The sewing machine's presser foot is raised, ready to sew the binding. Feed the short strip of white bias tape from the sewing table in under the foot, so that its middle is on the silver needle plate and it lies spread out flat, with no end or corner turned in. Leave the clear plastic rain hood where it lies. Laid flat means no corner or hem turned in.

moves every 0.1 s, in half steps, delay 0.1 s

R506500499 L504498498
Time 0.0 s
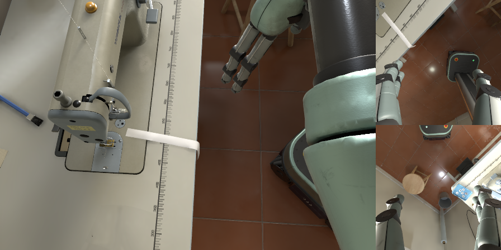C570 R552557429500600500425500434126t500425646i512574647m488574647e621522396 L526601317500600500575500566126t500575645i512426647m488426647e535547238

R506504499e500512500 L504504498
R507518497e500518500 L504518498e500520500
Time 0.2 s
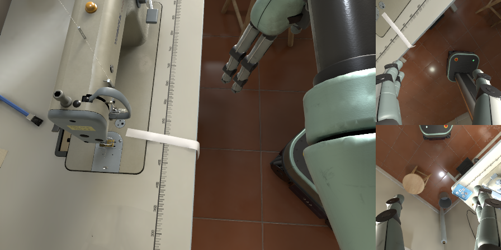C570 R552557429500600500425500434126t500425646i512574647m488574647e621523396 L526601317500600500575500566126t500575645i512426647m488426647e535547238

R507536497e502528497 L502534497e500536500
R507548497e502536497 L502546497e500550500
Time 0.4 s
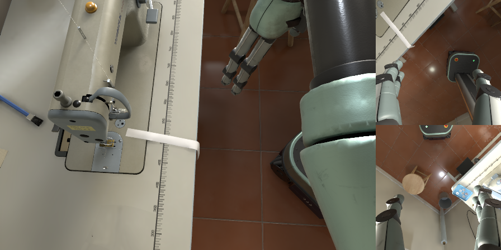C570 R552560429500600500425500434126t500425646i512574647m488574647e621524396 L527603317500600500575500566126t500575645i512426647m488426647e535549238

R506552499e502536497 L501550498e499554502
R506546499e502536497 L504546498e499550502
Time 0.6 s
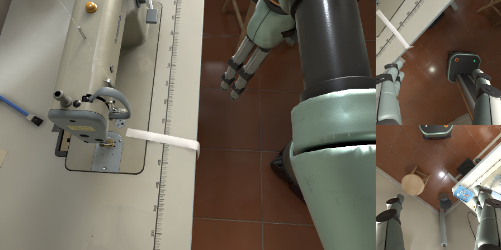C570 R552565429500600500425500434126t500425646i512574647m488574647e621527395 L526609317500600500575500566126t500575645i512426647m488426647e535554238

R506538499e498552503 L504538498e500540500
R506522499e494556508 L504522498e501524498
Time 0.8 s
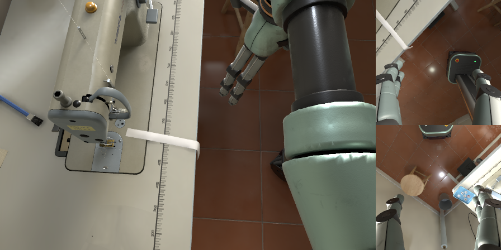C570 R552570429500600500425500434126t500425646i512574647m488574647e622531395 L526614317500600500575500566126t500575645i512426647m488426647e534560238

Re496534507 Le502506497
hold
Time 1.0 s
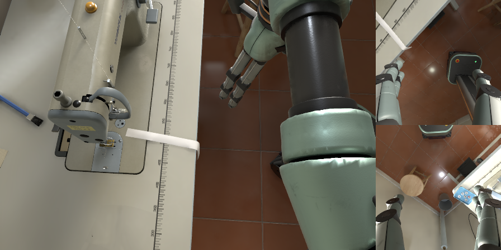C570 R552572429500600500425500434126t500425646i512574647m488574647e621536396 L526616317500600500575500566126t500575645i512426647m488426647e535563238

hold
hold
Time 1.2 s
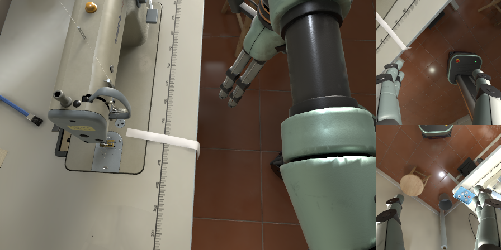C570 R552572429500600500425500434126t500425646i512574647m488574647e621537396 L526615317500600500575500566126t500575645i512426647m488426647e535562238

hold
R506500499 L502500497
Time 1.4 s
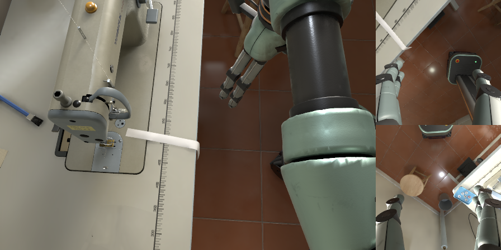C570 R552572429500600500425500434126t500425646i512574647m488574647e621537396 L526616317500600500575500566126t500575645i512426647m488426647e535562238

L497504493497496505500e503498499
L489512483492492509500e502486501
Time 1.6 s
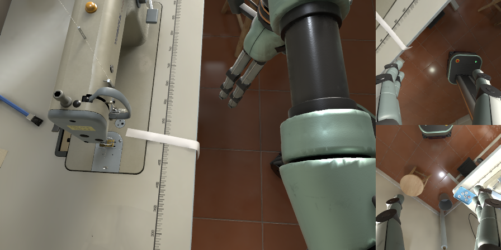C570 R552572429500600500425500434126t500425646i512574647m488574647e621537396 L526616317499600499574501567126t500575645i512426647m488426647e535563238

L480520472486488514500e502478501
L473526465481484521500e502476504
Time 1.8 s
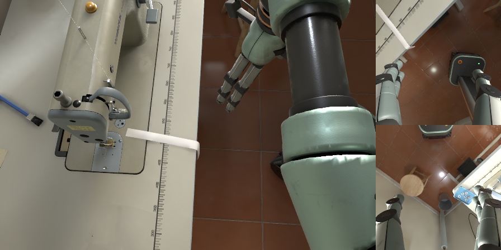C570 R552572429500600500425500434126t500425646i512574647m488574647e621538396 L524618315496600496572505569126t500575645i512426647m488426647e535562238

L466530458479482527500e499470509
L460532452476482532500e497466512
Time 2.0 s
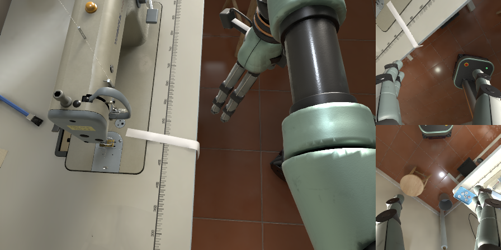C570 R552572429500600500425500434126t500425646i512574647m488574647e620538396 L521621311489599488567516572126t500575645i512426647m488426647e535559239

L457532450474482538500
L457528450477486542500
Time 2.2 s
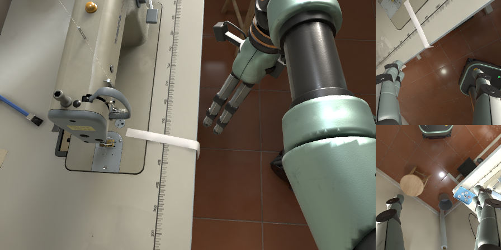C570 R552572429500600500425500434126t500425646i512574647m488574647e620539396 L516625306478595478559530575126t500575645i512426647m488426647e534556240

L459520456479492542500
L461518462483496544500
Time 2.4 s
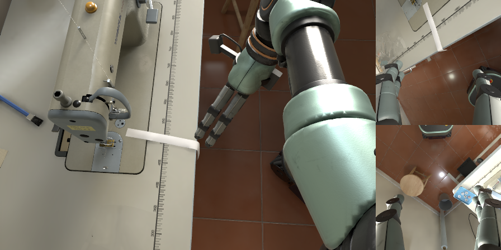C570 R552572429500600500425500434126t500425646i512574647m488574647e620538396 L511627301466589470550545574126t500575645i512426647m488426647e534552242

L464514471484500542500
L472512484489504538500
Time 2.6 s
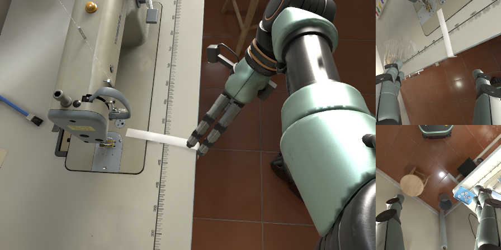C570 R552572429500600500425500434126t500425646i512574647m488574647e620538396 L506629297453581464542556571126t500575645i512426647m488426647e533551244

L477510494492510533500
L486510500497512527500
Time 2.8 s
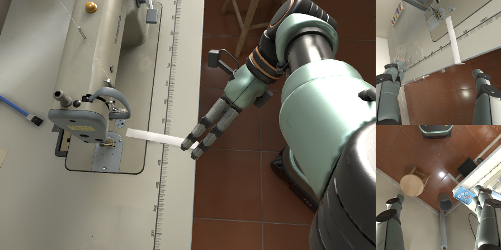C570 R552572429500600500425500434126t500425646i512574647m488574647e620538396 L503630296442572462535564568126t500575645i512426647m488426647e531544251

L492510502500512522500
L495508504502510516500
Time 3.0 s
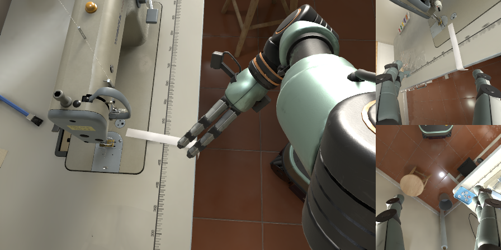C570 R552572429500600500425500434126t500425646i512574647m488574647e620538396 L501632296434566464532568566126t500575645i512426647m488426647e529543255

L497506505502508511500
hold
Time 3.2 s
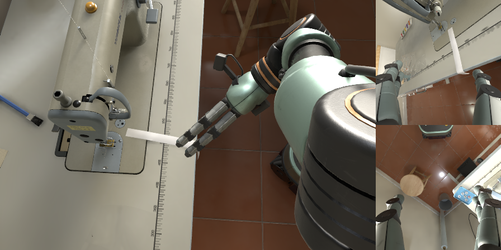C570 R552572429500600500425500434126t500425646i512574647m488574647e620538396 L500633297430563467531569565126t500575645i512426647m488426647e528543257

L503498502501502503500
hold
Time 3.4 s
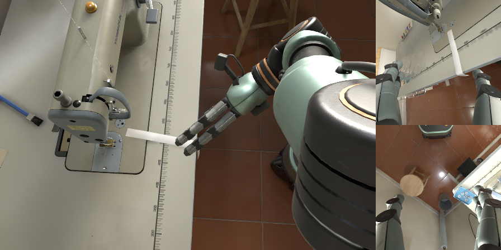C570 R552572429500600500425500434126t500425646i512574647m488574647e620538396 L500633297428562468531569565126t500575645i512426647m488426647e528543258

hold
hold
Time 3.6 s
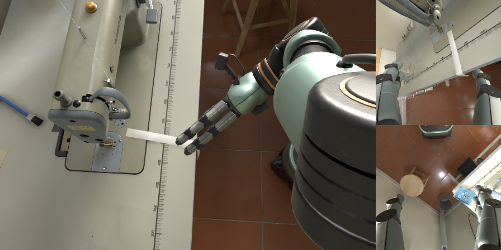C570 R552572429500600500425500434126t500425646i512574647m488574647e620538396 L500633297428562468531569565126t500575645i512426647m488426647e528543259

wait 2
L504496498
L505496496
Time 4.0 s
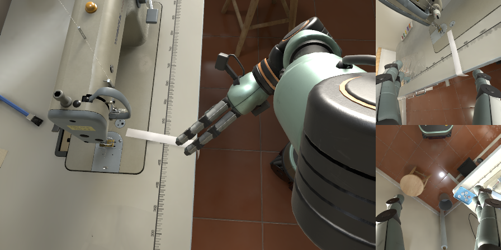C570 R552572429500600500425500434126t500425646i512574647m488574647e620538396 L500633297428562468531569565126t500575645i512426647m488426647e528543259

hold
hold
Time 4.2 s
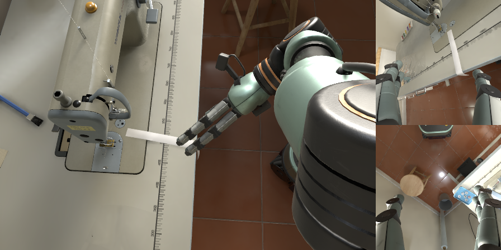C570 R552572429500600500425500434126t500425646i512574647m488574647e620538396 L500633297428562468531569565126t500575645i512426647m488426647e528544258

hold
L496498499t500496500i500504500m500504500
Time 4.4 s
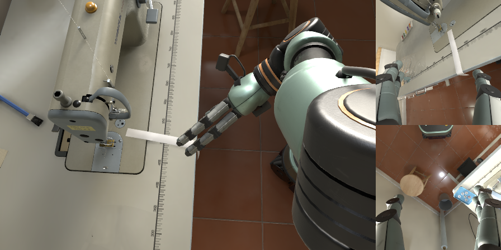C570 R552572429500600500425500434126t500425646i512574647m488574647e620538396 L500633297428562468531569565126t500575645i512426647m488426647e528544258

L491502499t500488500i500512500m500512500
L489506498t500488500i500512500m500512500
